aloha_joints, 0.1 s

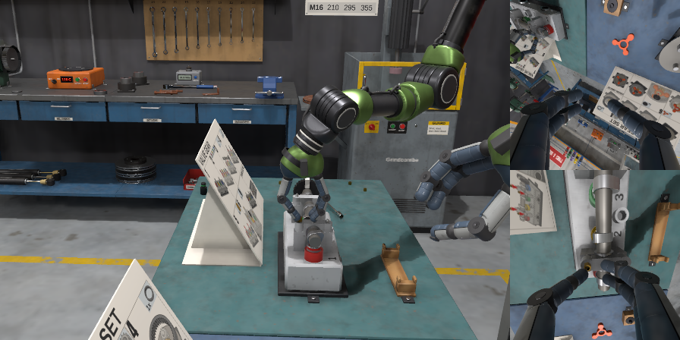R joints -41 25 69 -22 -67 -138, 536 144 164, -9 0 -100, -99 -6 9, 18, tips 0 -18 145, 12 17 147, -12 17 147. L joints 62 12 116 15 -95 -125, 409 575 356, 62 -33 -72, -1 91 -42, 36, tips 0 27 145, 12 -26 146, -12 -26 146. Torso joints 768. Base. Camera 603 1116 585, 4 -95 -32, -100 -5 1
[1.086, 0.201, 2.023, 0.264, -1.661, -2.183, 0.28, 0.000, 0.027, 0.145, 0.012, -0.026, 0.146, -0.012, -0.026, 0.146, -0.724, 0.443, 1.201, -0.386, -1.165, -2.407, 0.14, 0.000, -0.018, 0.145, 0.012, 0.017, 0.147, -0.012, 0.017, 0.147, 0.768, 0.000, 0.000, 0.000]

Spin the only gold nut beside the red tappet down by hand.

[1.086, 0.199, 2.029, 0.264, -1.664, -2.182, 0.28, 0.000, 0.026, 0.145, 0.012, -0.026, 0.147, -0.012, -0.026, 0.146, -0.751, 0.505, 1.100, -0.576, -1.392, -1.891, 0.14, 0.000, -0.018, 0.146, 0.012, 0.017, 0.147, -0.012, 0.017, 0.147, 0.767, 0.000, 0.000, 0.000]
